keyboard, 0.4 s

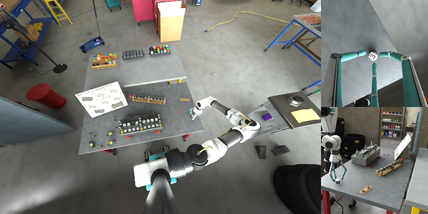R 357 1097 453, 0 100 0, 59 0 -81, 45, tips 0 -38 199, 21 12 199, -21 12 199. Base. Camera 1136, -1 89 46, 100 1 0

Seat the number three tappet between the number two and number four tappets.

> f3
